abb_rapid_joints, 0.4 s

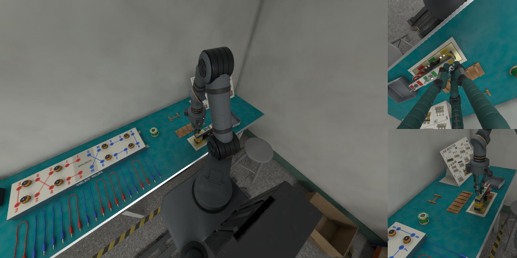R joints 53 -41 21 135 -7 27 -27, 411 -186 142, 1 -1 -100, -14 99 -1, 17. Torso joints 802. Camera 0 125 829, 50 -35 -79, -58 -82 0
MoveAbsJ [53.3,-40.6,20.6,135.3,-7.4,27.2,-27.3], vmax, fine, tool0;
g_MoveTo 16.6;
Set_torso [802.0];

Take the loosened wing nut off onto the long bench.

MoveAbsJ [51.9,-56.3,25.2,141.4,-4.1,15.1,17.4], vmax, fine, tool0;
g_MoveTo 0.1;
Set_torso [800.9];
